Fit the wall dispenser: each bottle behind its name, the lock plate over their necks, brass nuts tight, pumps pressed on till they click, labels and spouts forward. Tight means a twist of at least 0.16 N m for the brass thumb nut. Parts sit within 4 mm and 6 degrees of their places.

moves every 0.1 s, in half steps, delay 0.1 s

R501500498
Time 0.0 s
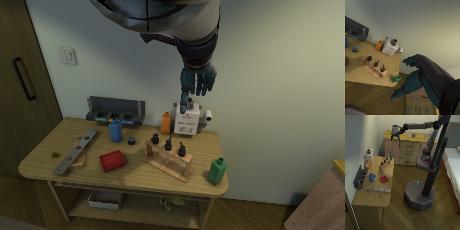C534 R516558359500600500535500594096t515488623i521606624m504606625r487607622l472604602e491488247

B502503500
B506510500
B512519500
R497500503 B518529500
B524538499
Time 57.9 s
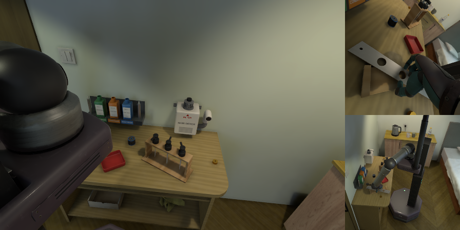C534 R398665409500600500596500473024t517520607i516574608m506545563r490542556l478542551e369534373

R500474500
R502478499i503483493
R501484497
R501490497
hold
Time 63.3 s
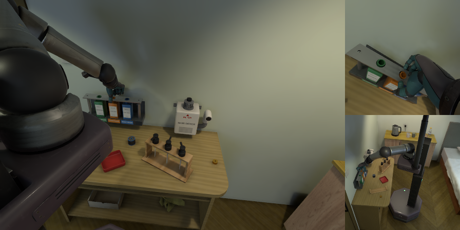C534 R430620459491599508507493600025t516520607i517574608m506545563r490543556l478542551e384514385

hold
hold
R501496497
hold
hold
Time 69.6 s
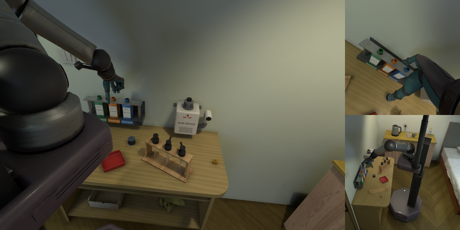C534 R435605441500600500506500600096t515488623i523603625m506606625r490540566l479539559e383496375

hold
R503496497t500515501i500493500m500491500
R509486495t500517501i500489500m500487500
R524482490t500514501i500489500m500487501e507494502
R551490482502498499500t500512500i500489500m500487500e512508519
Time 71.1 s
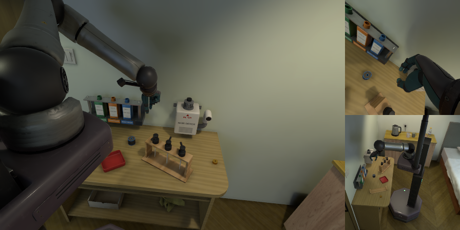C534 R485613427502600502502498600033t515525624i523572625m506573625r490540566l479539559e414515403

R641532454e636560542
R641532454502498499500e641558530
R641532454502498499500e644556518
R641532454503498497500e640554507
R641532454e641556496
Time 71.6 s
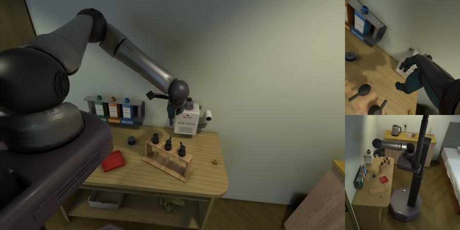C534 R516621417502600503500497600039t515520624i524574625m506574625r490540566l479539560e442526409

R641532454501498497500e638552487
R639530457502496499500
R639532455502496499500
R637536456e631556457
R635544456501498497500e624562447
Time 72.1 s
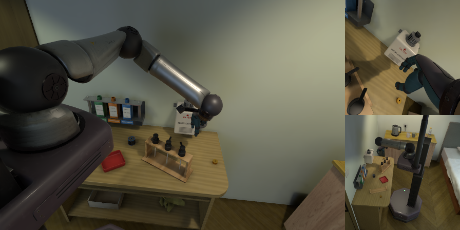C534 R544628409502600504498496600039t515520624i524574625m506574625r490540566l479539560e470536404

R626558459503498497500e616568441
R610580464503496497500e605572434
R589600468e591582430
R562608479503496497500
R538602486
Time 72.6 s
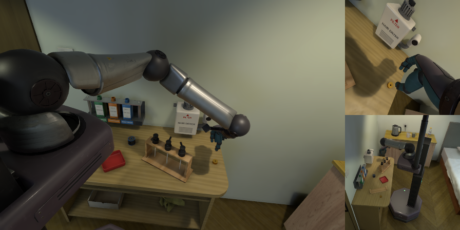C534 R563643403503600505496495600039t515520624i524574625m506574625r490540566l479539560e491551391

R517584493
R506558498
R500532500
hold
hold
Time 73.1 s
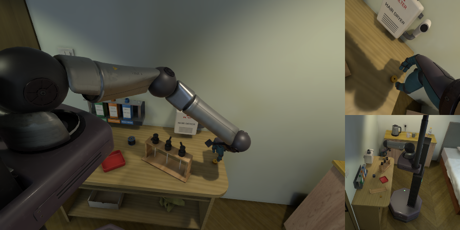C534 R565655402504600506495495600039t515520624i524574625m506574625r490540566l479539560e495559386

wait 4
R497498499
R496498499
hold
hold
hold
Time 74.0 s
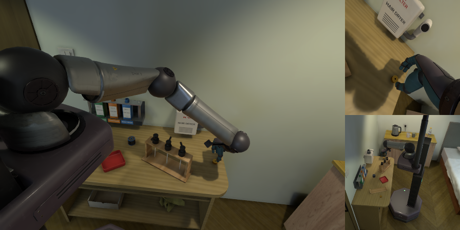C534 R565655403504600506495494600039t515520624i524574625m506574625r490540566l479539560e495559386

R499508498t500502500i500498500m500498500
R497520497t500506499i500497499r500500499
R497532497t500501500i500499500m501500500r499500500
R497538497m500499500
R499538496
R499532496m500499500
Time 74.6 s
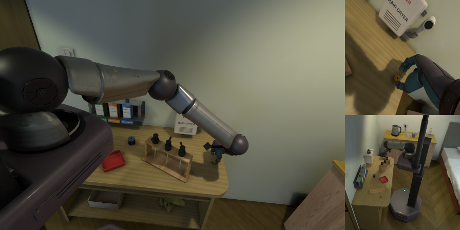C534 R565660402504600506495495600035t515522624i524572625m506572625r490540566l478539560e496562384

R499520498r501500500
hold
hold
hold
hold
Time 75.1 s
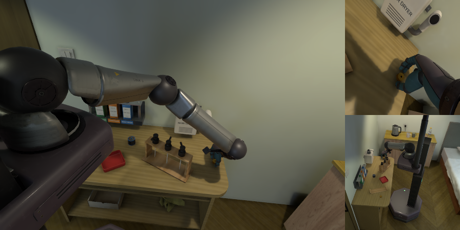C534 R565663402504600506495494600036t515521624i524572625m506572625r490540566l479539560e496564383

Rt500512500i500488500m500488500
hold
Rt500503500i500497500m500499500
Rt501510497i499496498m500496498r500500499l500500499
Rt502522492i498491496m499490495r500500497l501500497
Rt504532486i497484494m499483492
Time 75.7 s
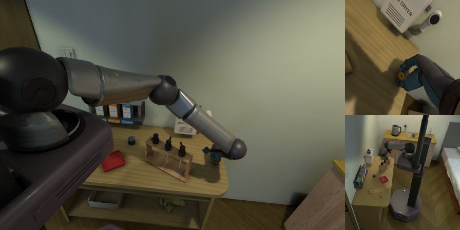C534 R565663402504600506495495600018t515530624i524563625m507565625r491540565l478539559e496564383

R498490501t503527489i498487495m499486493r500500497l501501497
R498476501t502520493i499490497m500488495r500500497l501500497
R498452501500498500500t501519493l500500498
R494424500500496500500t501520493r499500497l500500498
R476406505500492500500t501522492r499500497l500500498e470446545
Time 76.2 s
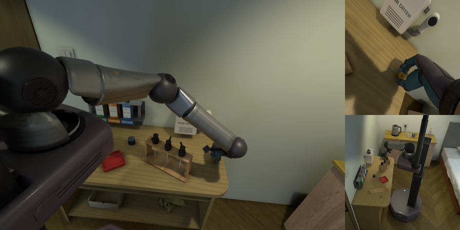C534 R565658402504600506494494600016t515532624i524562625m507564625r490540560l479539554e495560385

R444400515500488500500t502525490i498489496m499486494l500501498e447442560
R412408527500486500500t503528488i498487495m499485493r500501498l500501498
R387420535500484500500t503530487m499484493
R374432539500484500500i497487495r500501499l500501499
R366438539501482502500r500501499l500501499e389450561
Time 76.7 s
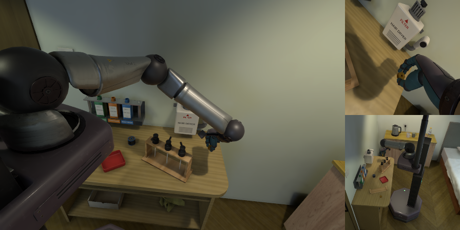C534 R551641407504600506486494599016t515532623i524561624m507564625r490541557l478541552e481548399

R364442540501484502500
R362444541501484502500
R364444540498484501500r500501499
R364442540498482501500e376448532
R366442539500482500500
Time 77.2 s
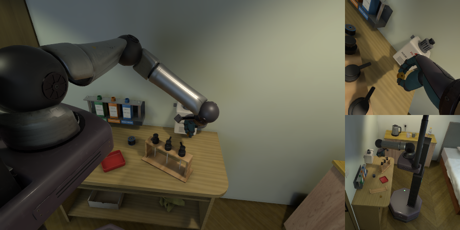C534 R524630415503600507475494597016t515532624i523561624m507564625r490542556l478541551e457537408

R366444539501484502500
R366444539501484502500e375444503
R366444539499484503500e370444494
R366442541501484502500e372444485
R366442541501484502500e373442476
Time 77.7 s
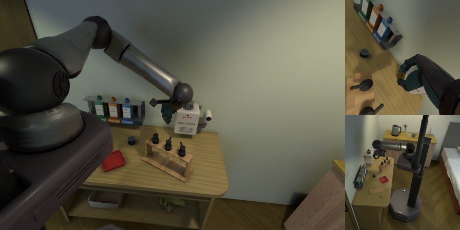C534 R497619424503600507464494593016t515532624i523561624m507564625r490542556l478541551e431526409

R368446547500482500500e379444468
R371452557500482500500e390452463
R383464574500480500500e407462464
R401480593501480502500e431484473
R426498607501480502500e462502487
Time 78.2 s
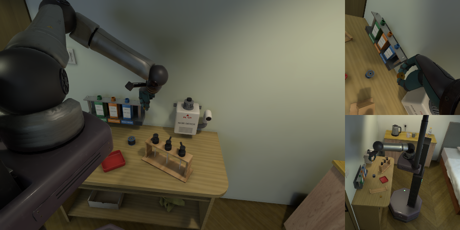C534 R472610435502600507453495588016t515532624i523561624m507564625r490542556l478541551e410517402

R451512612501482502500
R473520596500486500500
R490518574500490500500
R498512547
R499506525
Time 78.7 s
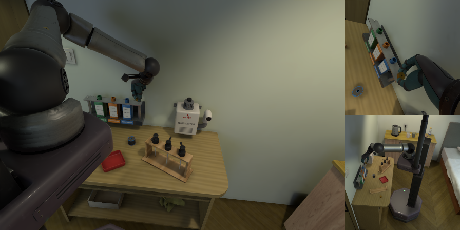C534 R463612456500600506444495582016t515532624i523561624m507564625r490542556l478541551e410521403

R500502508
hold
R501498497502500499500
hold
R501498497
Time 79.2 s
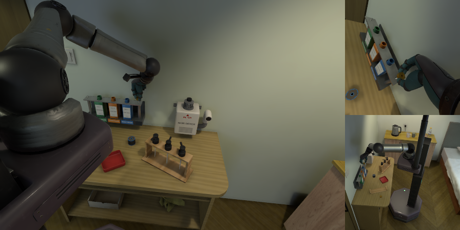C534 R463613457500600507443494582016t515532624i523561624m507564625r490542556l478541551e411521403

hold
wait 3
R503498497m498483492r499501500
hold
hold
R503498497
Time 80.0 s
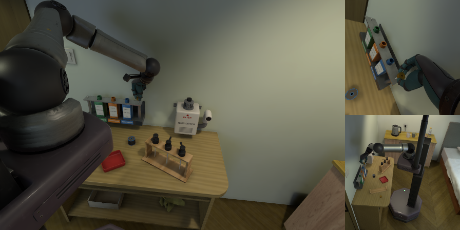C534 R464613457501600507443494582015t515532623i523561624m505564625r490543556l478541551e411521403

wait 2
R502504493498500501500
R501510491
R501514491
R500514494
hold
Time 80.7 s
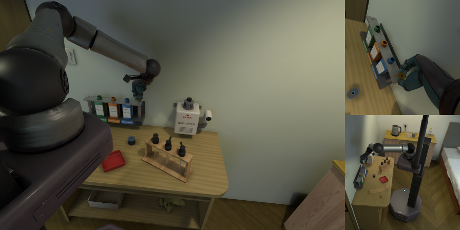C534 R464615456500600506443495582015t515532623i523561624m505564625r489543556l478541551e411522404

R501504497
hold
Rt502529488i499487496
hold
hold
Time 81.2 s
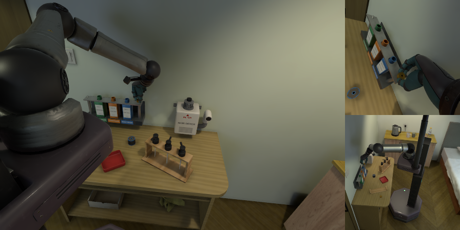C534 R464616456500600506443495582015t515532624i524561625m505564625r489543556l478541551e412522404

R501504497500504500500
R501508497500510500500
R501508497500524500500e484504495
R501504497500536500500e469498489
R501504497500544500500
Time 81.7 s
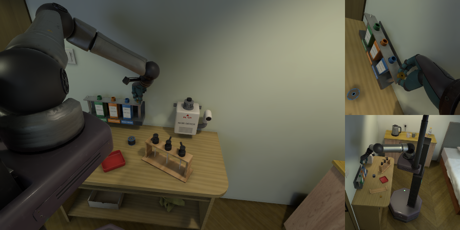C534 R464616456501600506449495586015t515532624i524561625m505564625r489543556l478541551e409522403

R501504497500548500500
R501502497500546500500
R501502497499542498500
R501502497499528498500
hold
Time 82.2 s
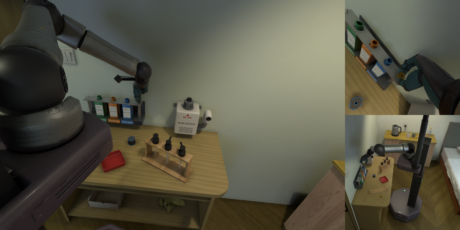C534 R463616456503600506477495597015t514532624i524561625m505564625r489543556l478541551e403519400

R503504497500508500500
hold
hold
hold
Rt501515495i499494498m500491497
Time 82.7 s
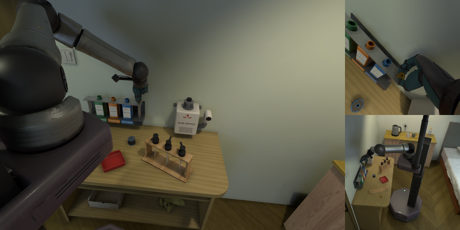C534 R463617457503600506482495598016t515532624i524561625m505564625r489543556l478541551e402519399

Rt501500500i500499500m500499500
R501502497t500498500i500502500m500502500
Rt500496500i500504500m500504500
R501502496t500489500i500511500m500511500r500499502l500499501
Rt500481500i501520500m500517500r500500504l501497503
Rt500486500i499515500m501511500r500499504l501498505
Rt500493500i499507500r501497504
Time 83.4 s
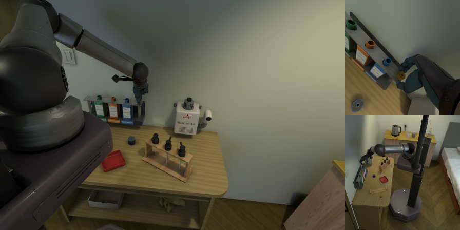C534 R464617456503600505482495598051t515514624i525580625m505580625r490542560l479539554e402519399

Rr501498504l500500502
Rr500499505l500500502
hold
Rl501500502
hold
